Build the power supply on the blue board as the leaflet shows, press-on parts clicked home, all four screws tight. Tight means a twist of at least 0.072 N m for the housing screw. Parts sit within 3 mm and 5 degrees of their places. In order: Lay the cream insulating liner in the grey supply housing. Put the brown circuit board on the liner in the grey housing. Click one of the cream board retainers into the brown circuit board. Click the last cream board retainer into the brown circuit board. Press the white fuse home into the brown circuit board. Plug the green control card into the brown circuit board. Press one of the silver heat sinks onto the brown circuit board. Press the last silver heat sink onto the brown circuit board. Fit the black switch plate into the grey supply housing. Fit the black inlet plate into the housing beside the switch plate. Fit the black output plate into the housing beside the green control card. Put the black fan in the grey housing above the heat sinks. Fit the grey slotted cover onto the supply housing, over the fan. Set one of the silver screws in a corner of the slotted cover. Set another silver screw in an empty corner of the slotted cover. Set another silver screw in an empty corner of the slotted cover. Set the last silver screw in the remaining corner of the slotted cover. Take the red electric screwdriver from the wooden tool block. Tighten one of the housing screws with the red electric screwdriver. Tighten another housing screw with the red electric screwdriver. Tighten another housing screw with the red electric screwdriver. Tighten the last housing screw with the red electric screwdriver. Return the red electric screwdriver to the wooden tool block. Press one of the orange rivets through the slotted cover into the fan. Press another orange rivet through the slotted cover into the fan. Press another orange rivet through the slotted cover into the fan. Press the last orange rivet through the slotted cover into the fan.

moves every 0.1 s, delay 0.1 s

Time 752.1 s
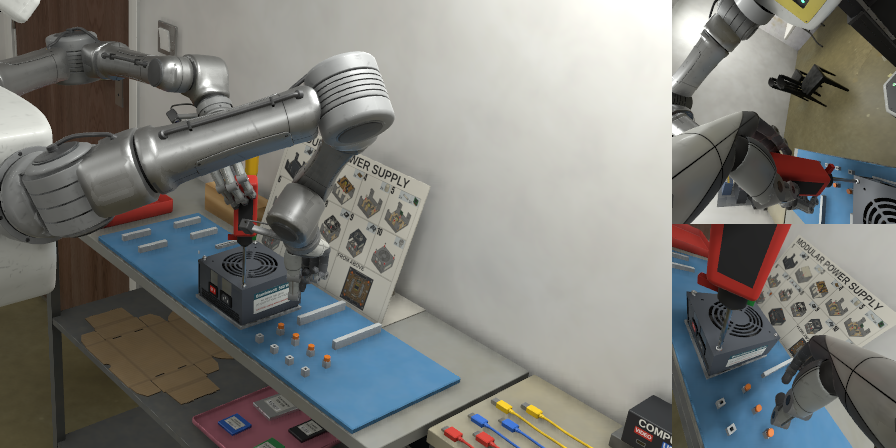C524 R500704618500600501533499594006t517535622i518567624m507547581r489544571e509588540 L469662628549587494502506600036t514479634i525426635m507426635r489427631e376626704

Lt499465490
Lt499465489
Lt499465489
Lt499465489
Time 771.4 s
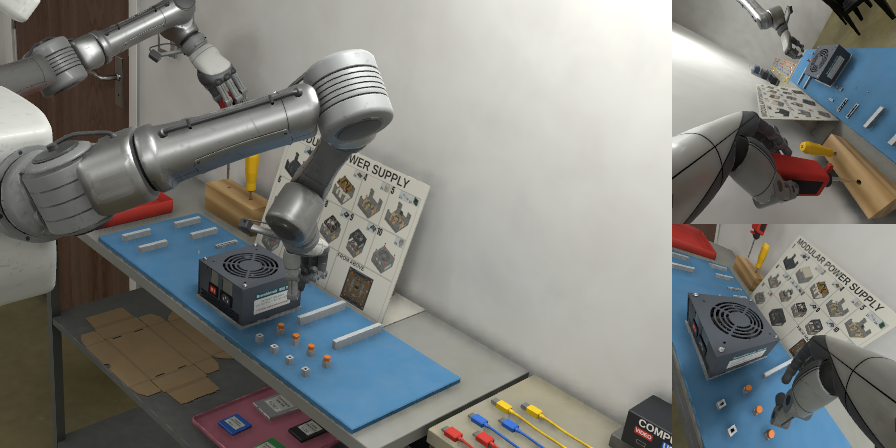C524 R499704618500600501533500594006t517535622i518567624m507547581r489544571e509588540 L450665766539589524436507577036t514478634i525426636m507426635r489427631e364634707

Lt500466489
Lt500466489
Lt500466490
Lt500466490
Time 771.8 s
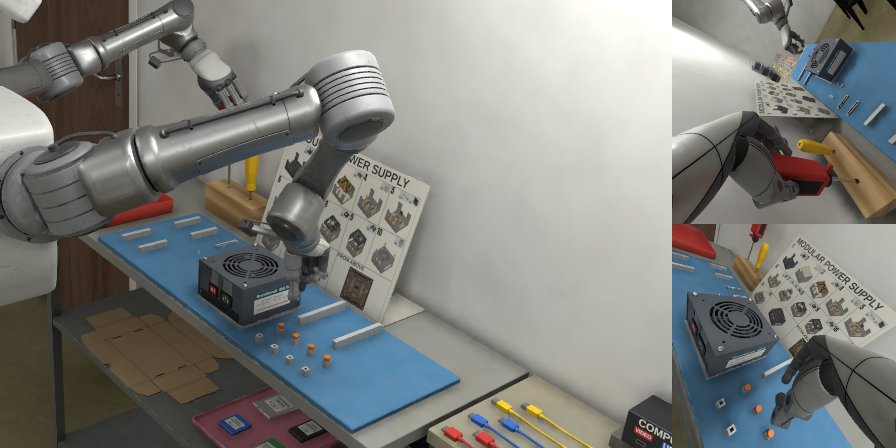C524 R500704618500600501533500594006t517535622i518567624m507547581r489544571e509588540 L450667766539589526435507576036t514478634i525426636m507426635r489427631e363636708

Lt500466489
Lt500466489
L499498497500500500500t500466489
L499499498t500466489
L499500499499499499500t500466489
L499502500499499498500t500466489
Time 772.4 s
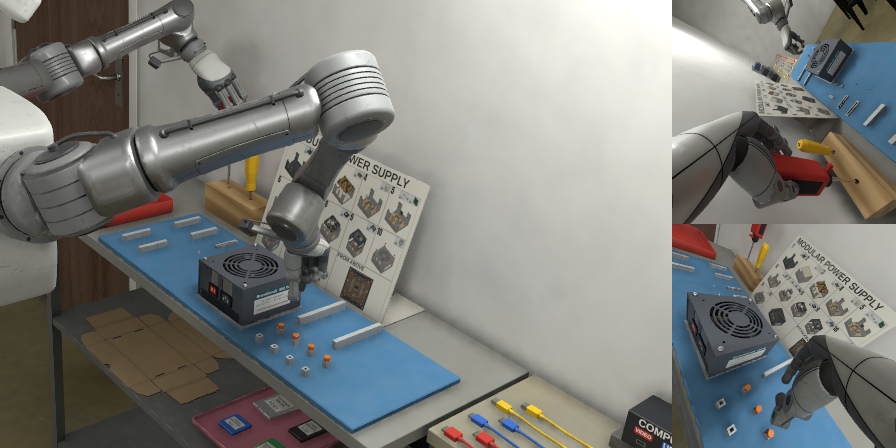C524 R500704618500600501533500594006t517535622i518567624m507547581r489544571e509588540 L450668766539589525435507576036t514478634i525426636m507426635r489427631e363636707

L499504499t500466489
L499504498t500466489
L500503497t500466489
L500502497t500466489
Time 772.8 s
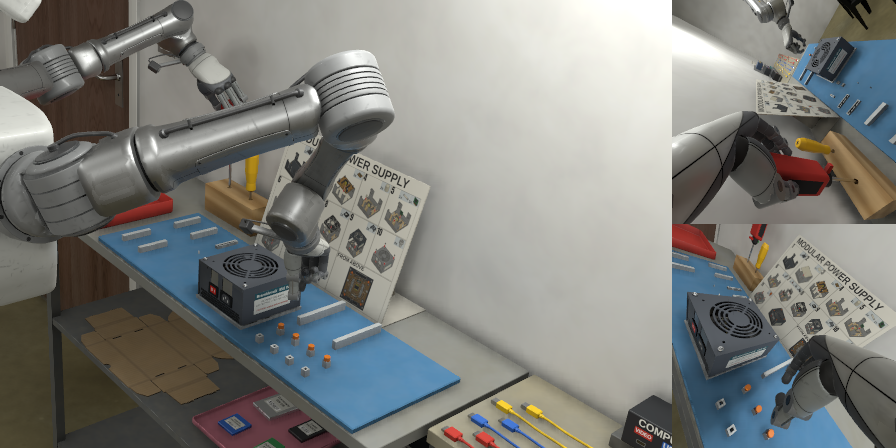C524 R500705618500600501533500594006t517535622i518567624m507547581r489544571e509588540 L450670767540588524435509575036t514478634i525426636m507426635r489427631e363637707

Lt500466489
Lt500466489
Lt500466489
Lt500466489
Lt500466489
Lt500466489
L499497496t500466489
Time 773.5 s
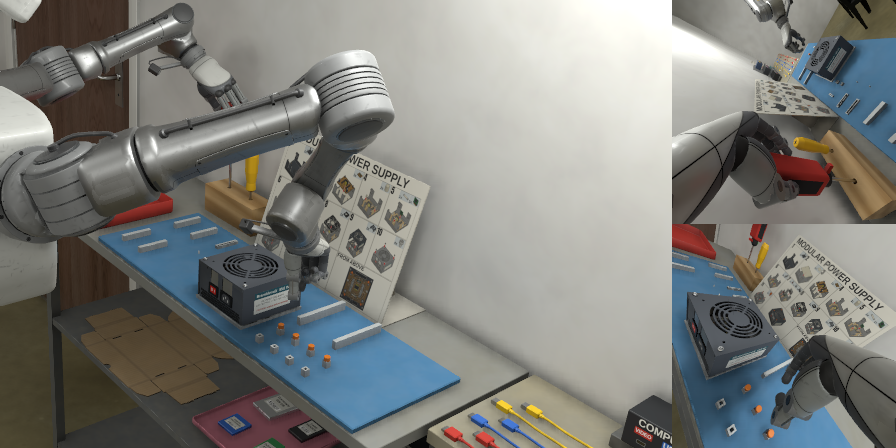C524 R500704618500600501533500594006t517535622i518567624m507547581r489544571e509588540 L451671767540588525435509575036t514478634i525426636m507426635r489427631e363638707

Lt500466489
Lt500466489
Lt500466489
Lt500466489
L499498497t500466489
L499502497t500466489
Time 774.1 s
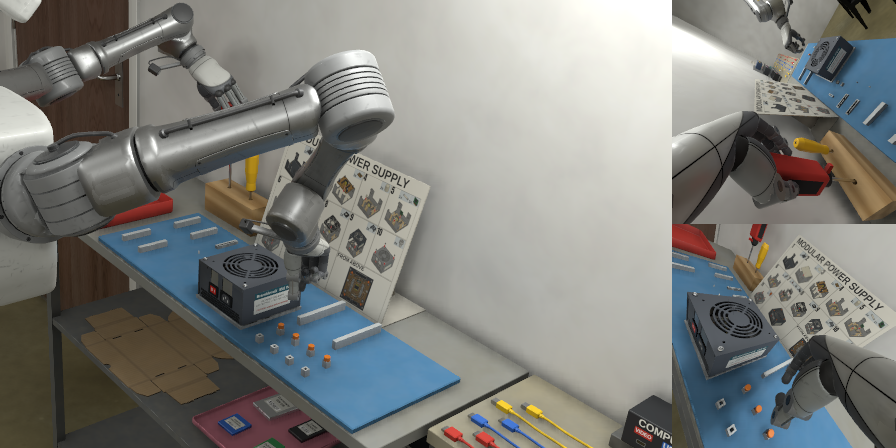C524 R500704618500600501533500594006t517535622i518567624m507547581r489544571e509588540 L450671766540588525435509575036t514478634i525426636m507426635r489427631e363638707

L498508498500500499500t500466489
L498515499t501466489
L499520498t501466489
L499521497t501466489i497519494
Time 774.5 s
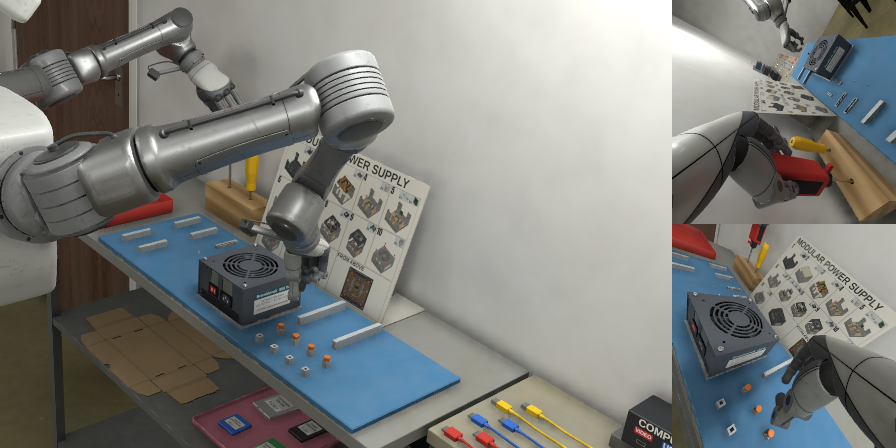C524 R500704618500600501533500594006t517535622i518567624m507547581r489544571e509588540 L450675767541588524435509575036t514478634i525426636m507426635r489427631e363640707

L499519497t501466489
L499515497t501466489
L499510497t501466489
L499503497t501466489
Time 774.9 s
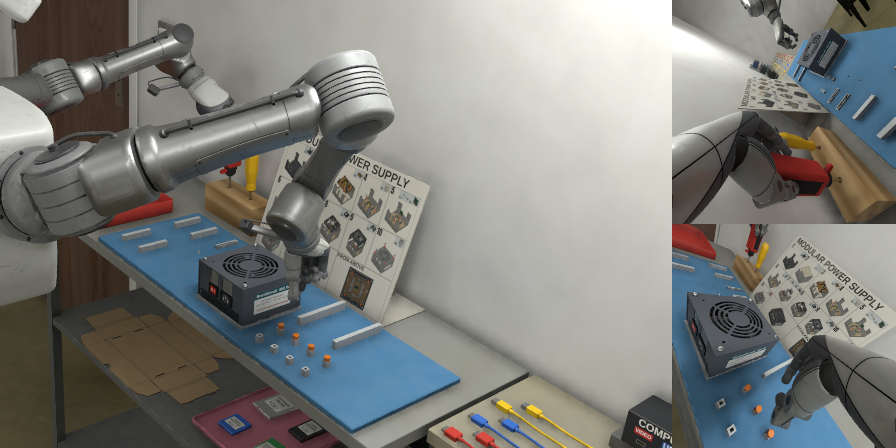C524 R500705618500600501533500594006t517535622i518567624m507547581r489544571e509588540 L450684767541588524435509575036t514478634i525426635m507426635r489427631e363645706

Lt501466489
Lt501466489
Lt501466489
L499498498t500472493i498515496m499509497r500503499
Lt500489498i499506499m500503499r500501500
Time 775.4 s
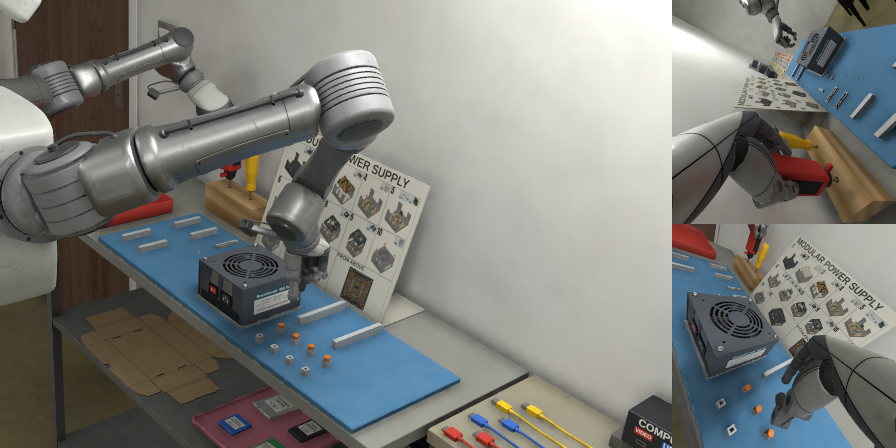C524 R500704618500600501533500594006t517535622i518567624m507547581r489544571e509588540 L450686767540588524435509575036t514478634i525426635m507426635r489427631e363645706

Lt500501500i500499500m501500500r500499500
Lm501499500
L499498497i500499500m500499500r500499500
L499498497t500500499i500499500m500499500r500499500
Lt500502500i500497500m500497500r500497500
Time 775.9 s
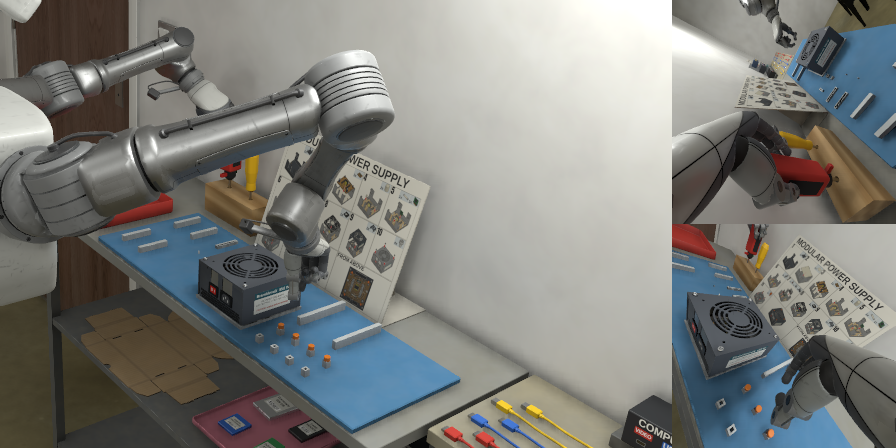C524 R500704618500600501533500594006t517535622i518567624m507547581r489544571e509588540 L450686767541588524435509575040t513481634i525424636m507424636r489425631e363645706

Lt499504499i500493499m500494499r500493500
Lt499505500i500491500m500491500r500490500
Lt499506500i500490500m499490500r500488500
Li500493500m499492500r500491500
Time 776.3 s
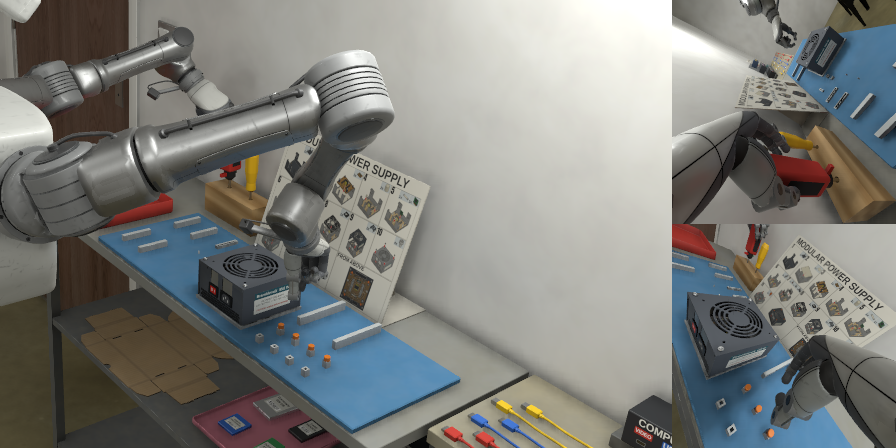C524 R500704618500600501533500594006t517535622i518567624m507547581r489544571e509588540 L450685767541588524435509575053t513485634i525416635m507416636r489417631e363645706

hold
hold
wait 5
L499497498
L499485497
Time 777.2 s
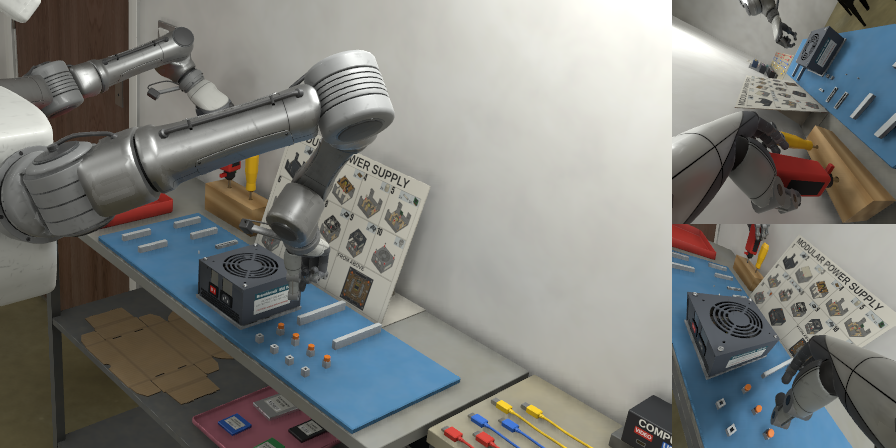C524 R500704618500600501533500594006t517535622i518567624m507547581r489544571e509588540 L450685767541588524435509575061t512488634i525411635m506410635r489410631e363645706

L499472496
L499463496
L499464496
L499476497
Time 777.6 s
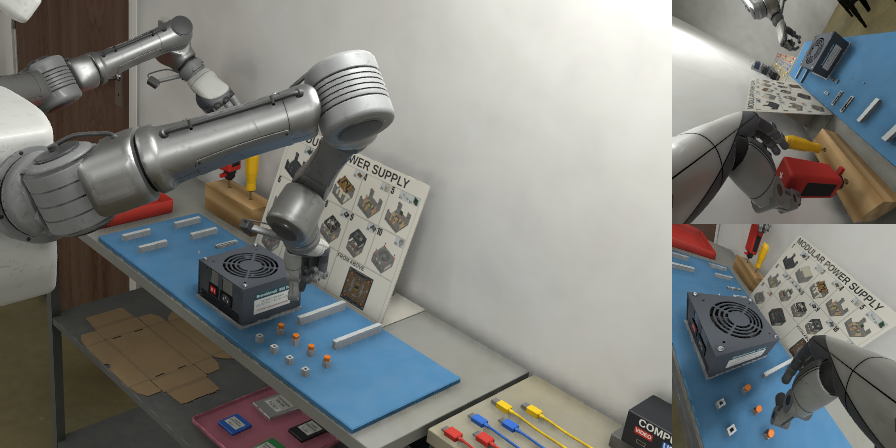C524 R500704618500600501533500594006t517535622i518567624m507547581r489544571e509588540 L450676766541588525435509575061t512488634i525410635m506410635r489410631e362642707

hold
L499498498e504494499
hold
hold
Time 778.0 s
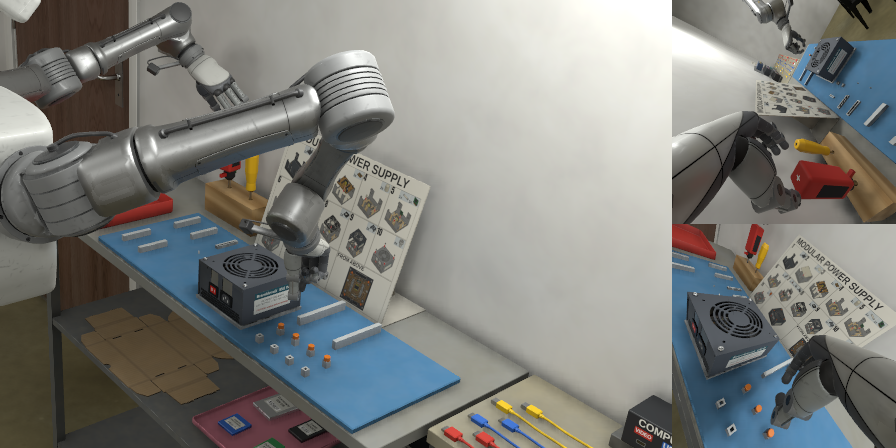C524 R500705618500600501533500594006t517535622i518567624m507547581r489544571e509588540 L450671766541588524435509575061t512488634i525410635m506410635r489410631e362639707

hold
hold
R496503501500506500500t499497500i499503500 L500483496
R493507504500513500500 L501471492499498501500
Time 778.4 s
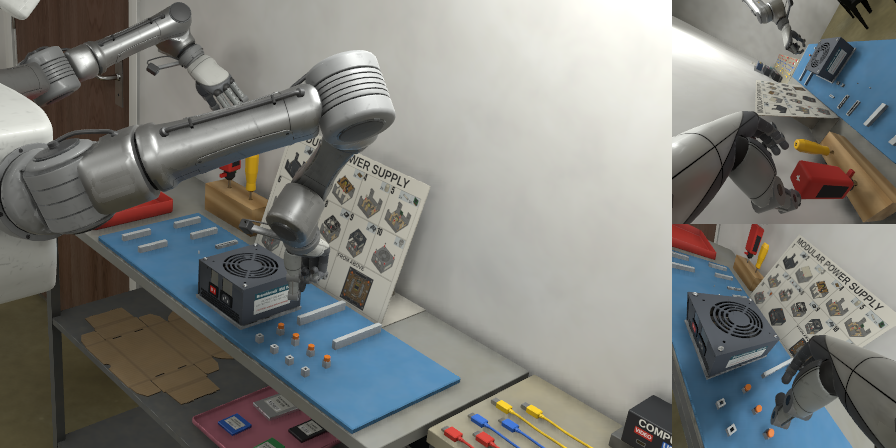C524 R500705618500600501533500594006t517535622i518567624m507547581r489544571e510588540 L450670766541588524435509575061t512488634i525410635m506410635r489410631e361638707

R491509505500516500500 L502480480497495502500
R490509505500516500500 L504500467495492504500
R490509506500517500500 L504517459494490505500
R491509506500517499500 L505525455493489505500
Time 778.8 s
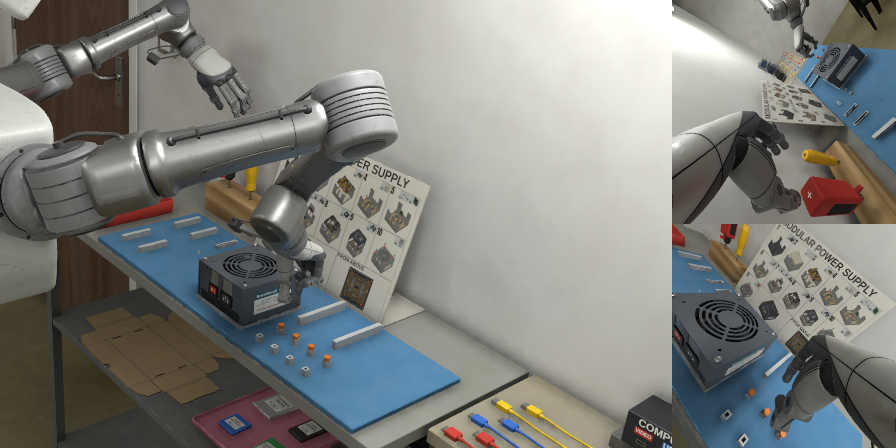C524 R497708620499600500551500586011t517532622i518570624m507547581r489544571e512596543 L451664759536590524429509570062t512488634i525410635m506410635r489410631e355639708

R491511506500516499500 L506528454493489504500
R492513505500515500500 L506528454493489504500
R494514503500512500500 L506529454493489505500e487517496
R496514502500508499500 L506528454493489505500
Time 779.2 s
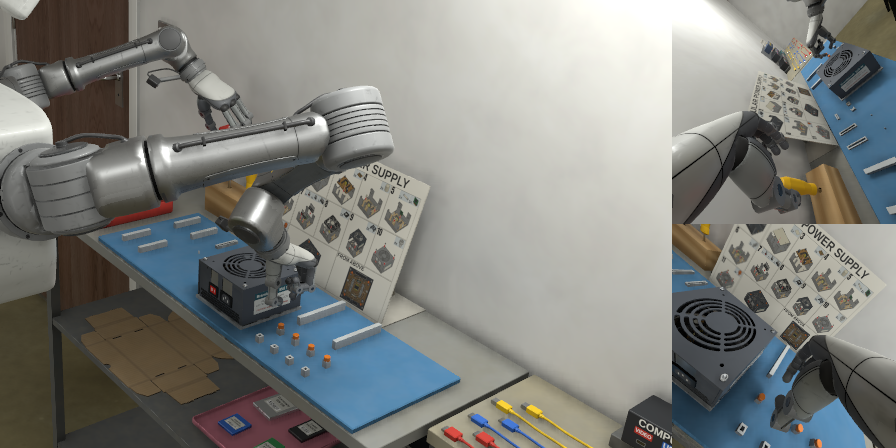C524 R493713623499600500570500571011t517532622i518570624m507547581r489544571e512603552 L452676740525595521418509557062t512488634i525410635m506410635r489410631e345649707

R497517500 L506527455492489505500
R498519499 L506528454492489505500
R500512499 L506528455493489505500
L506527455493489505500
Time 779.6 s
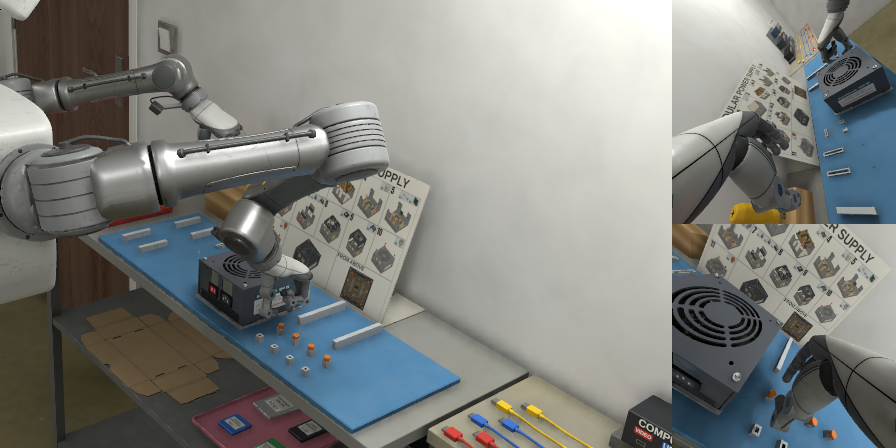C524 R492720624500600500575500566011t517532622i518570624m507547581r489544571e512610556 L453688722514598514409507541062t512488634i525410635m506410635r489410631e341655706

L506527455493489505500
R499499498 L506527455493489504500
L505528456493489505500
L505526459494489505500
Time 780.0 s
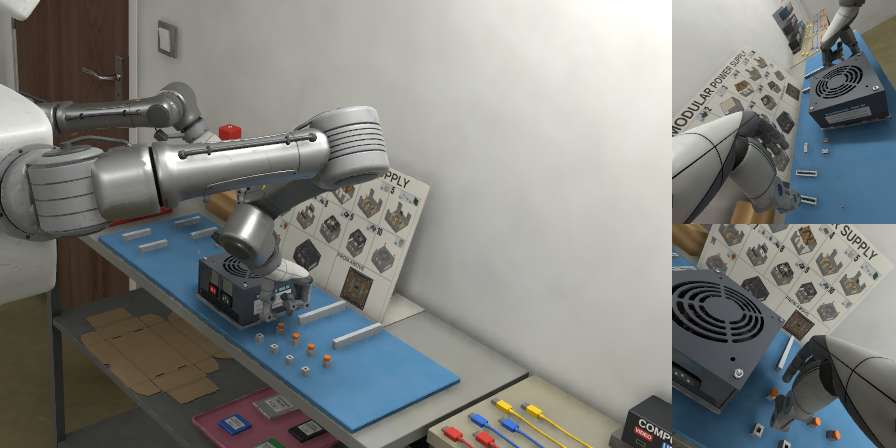C524 R492721624500600500575500566011t517532622i518570624m507547581r489544571e512611557 L455700703505600506403503525062t512488634i525410635m506410635r489410631e342664703

L503516473496493503500
L501506489
L499500499
hold
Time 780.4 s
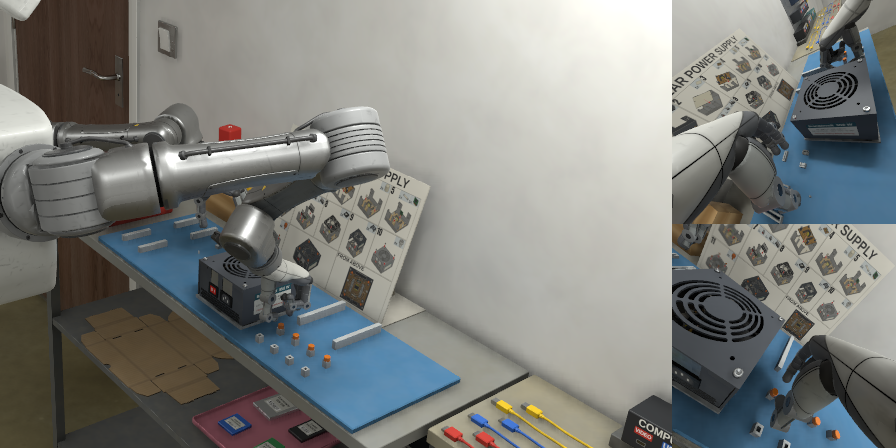C524 R492721624500600500575500566011t517532622i518570624m507547581r489544571e512611557 L456707691500600500401499515062t512488634i525410635m506410635r489410631e344671699

hold
hold
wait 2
L500499500
L500500501
